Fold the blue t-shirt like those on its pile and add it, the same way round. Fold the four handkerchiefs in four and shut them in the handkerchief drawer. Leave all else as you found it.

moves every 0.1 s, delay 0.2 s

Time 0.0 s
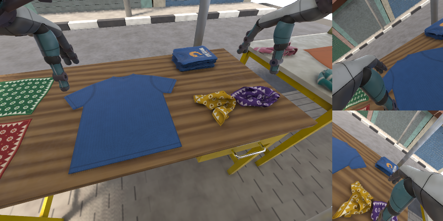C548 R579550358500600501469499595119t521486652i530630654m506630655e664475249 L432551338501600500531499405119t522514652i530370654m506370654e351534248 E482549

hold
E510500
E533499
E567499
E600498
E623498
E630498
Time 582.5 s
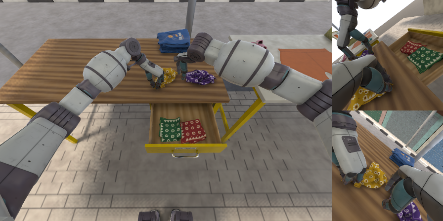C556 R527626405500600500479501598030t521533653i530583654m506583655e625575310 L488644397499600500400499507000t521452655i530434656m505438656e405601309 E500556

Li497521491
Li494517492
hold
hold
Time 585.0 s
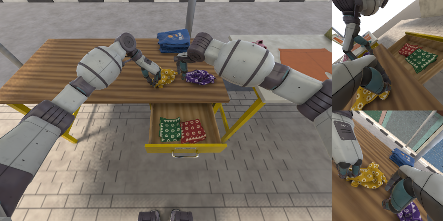C556 R527626405500600500479500598030t521533653i530583654m506583655e625575310 L482638396500600500401500512000t518449654i526435655m504438655e401598308 E500556

L477496496499508501500
L478498497500508501500
L478500498500507500500
L479501498499507500500
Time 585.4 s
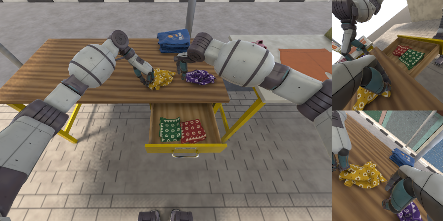C556 R527626405500600500479500598030t521533653i530583654m506583655e625575310 L473636394500600500403500524000t518449654i526435655m504438655e397596307 E500556

L479501498499507501500
L480502498500507501500
L480502497500507500500
L479501497500507500500
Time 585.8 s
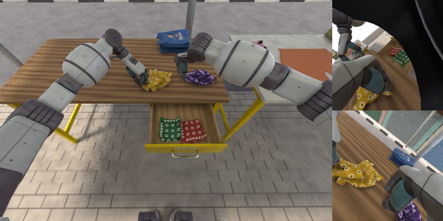C556 R527626405500600500479500598030t521533653i530583654m506583655e625575310 L464636393500600500406500534000t518449654i526435655m504438655e394594307 E500556

L480501498500507500500
L488501499499505501500
hold
hold
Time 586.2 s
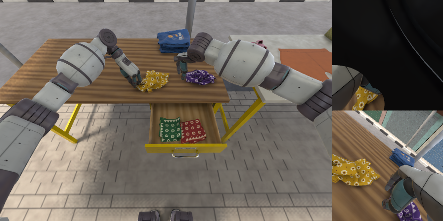C556 R527626405500600500479500598030t521533653i530583654m506583655e625575310 L455636392501600500410500543000t518449654i526435655m504438655e391593306 E500556

L500500500
hold
hold
L504492503501497500500
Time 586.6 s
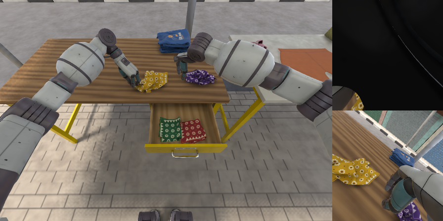C556 R527626405500600499479501598030t521533653i530583654m506583655e625575310 L454637392500600499410500544000t518449654i526435655m504438655e391592306 E500556

L509483505501494500500e498494503
L511478507501493500500
L510479507500493500500
L510479507500492499500
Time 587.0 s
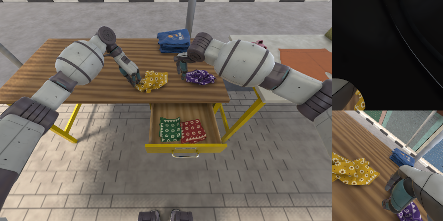C556 R527626405500600499479501598030t521533653i530583654m506583655e625575310 L456633393500600500409500541000t518449654i526435655m504438655e391591307 E500556

L510479507500492499500
L510480507501493500500
L510479507501493500500
L508476507500494500500
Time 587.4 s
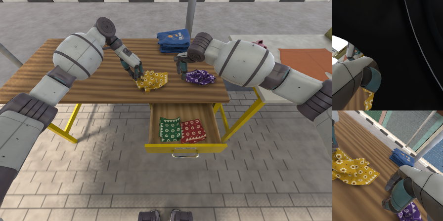C556 R527626405500600499479501598030t521533653i530583654m506583655e625575310 L460624396500600500405500530000t518449654i526435655m504438655e392589309 E500556

L506474506500495499500
L504473506500496499500
L504472506500496500500
L504472506500496500500e501485508
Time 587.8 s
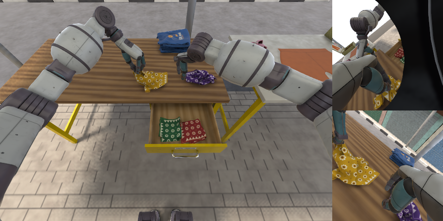C556 R527626405500600500479501598030t521533653i530583654m506583655e625575310 L463615399500600500402500522000t518449654i526435655m504438655e393586311 E500556

L505473506500496500500
L504472506500496500500
L505473506500496500500
L505472507501496500500
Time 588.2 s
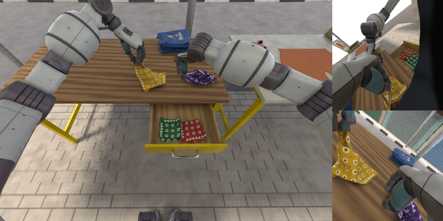C556 R527626405500600500479500598030t521533653i530583654m506583655e625575310 L465603401500600500401500516000t518449654i526435655m504438655e394580315 E500556

L505473506500496500500
L505472506500496500500
L504474506500496500500
L502483504
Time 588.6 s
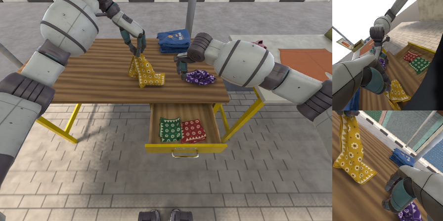C556 R527626405500600499479501598030t521533653i530583654m506583655e625575310 L467592404500600500401500511000t518449654i526435655m504438655e396575318 E500556

hold
L500500500
hold
hold
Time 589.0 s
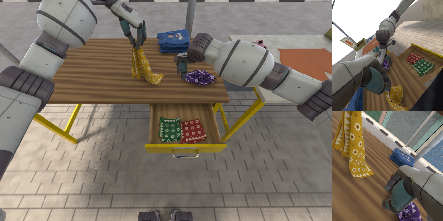C556 R527626405500600500479501598030t521533653i530583654m506583655e625575310 L468585406500600500400500507000t518449654i526435655m504438655e397572320 E500556

hold
hold
hold
hold
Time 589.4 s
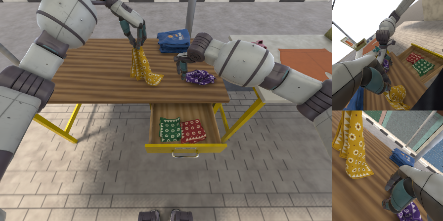C556 R527626405500600500479501598030t521533653i530583654m506583655e625575310 L468584406500600500400500507000t518449654i526435655m504438655e397572320 E500556

hold
hold
hold
hold
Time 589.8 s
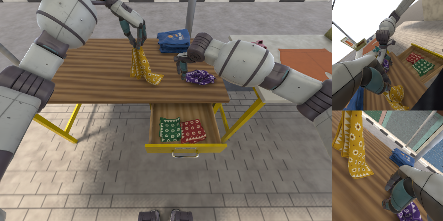C556 R527626405500600500479501598030t521533653i530583654m506583655e625575310 L468584405500600500400500507000t518449654i526435655m504438655e397572320 E500556

hold
hold
hold
hold
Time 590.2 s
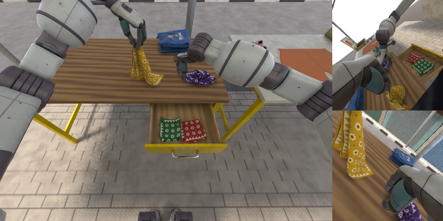C556 R527626405500600500479501598030t521533653i530583654m506583655e625575310 L468584406500600500400500507000t518449654i526435655m504438655e397572320 E500556

hold
hold
hold
hold
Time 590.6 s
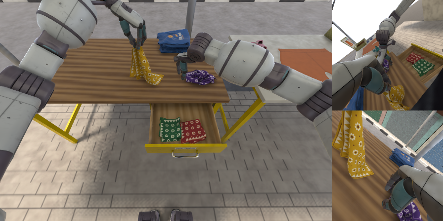C556 R527626405500600500479501598030t521533653i530583654m506583655e625575310 L468584406500600500400500507000t518449654i526435655m504438655e397572320 E500556

hold
hold
hold
hold
